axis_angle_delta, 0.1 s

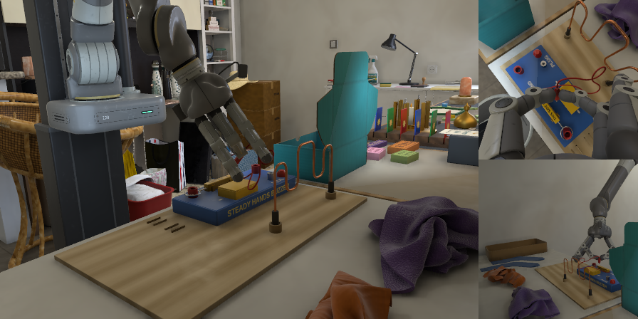R 602 36 909, 31 39 -87, 82 -57 4, 4, tips 0 -17 158, 30 107 171, 0 11 160, -30 107 171. Base. Camera 1173 -512 1098, -70 67 -25, 69 72 -3

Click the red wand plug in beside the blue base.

position: -0.2 1.9 -0.1; rotation: 0.79 -0.38 0.47 12.7; gripper: 0.0; thumb: 0.0 1.2 -0.7; index: 0.0 0.0 0.0; middle: 0.0 -1.8 -1.1; ring: 0.0 0.0 0.0
base: 0.0 0.0 0.0
